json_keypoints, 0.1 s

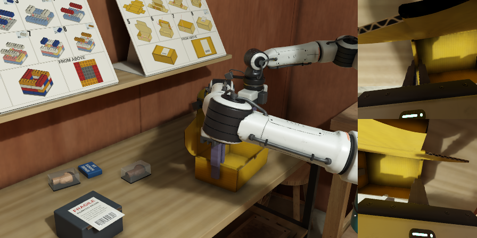R 532 -71 87, 0 0 -100, 11 -99 0, 0. L 504 143 43, 0 0 -100, 12 -99 0, 9. Base. Camera -82 975 618, 62 -69 -37, -74 -67 1
{"right": {"points": [531.9, -71.6, 207.4, 531.2, -61.3, 87.4, 533.5, -81.2, 87.4]}, "left": {"points": [503.8, 143.4, 162.7, 505.8, 128.6, 42.8, 502.3, 157.2, 42.7]}, "base": [0.0, 0.0, 0.000]}

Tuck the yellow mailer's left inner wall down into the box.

{"right": {"points": [532.9, -71.2, 197.3, 531.4, -60.9, 77.3, 533.7, -80.8, 77.2]}, "left": {"points": [505.4, 144.5, 157.9, 506.2, 131.4, 37.9, 502.9, 157.3, 37.9]}, "base": [0.1, -0.1, 0.000]}
